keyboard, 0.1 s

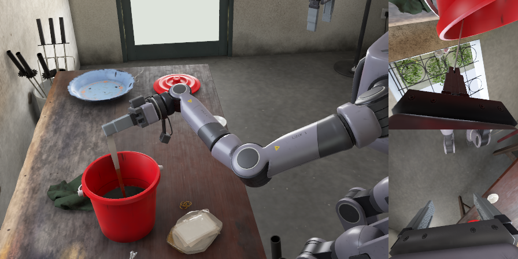R 392 499 1338, 0 100 0, -64 0 -77, 94. L -230 610 906, -88 17 -45, 35 -43 -83, 2. Camera 856, -1 56 83, 100 2 0

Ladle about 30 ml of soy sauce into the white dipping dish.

L> d1 r7 e1 x2
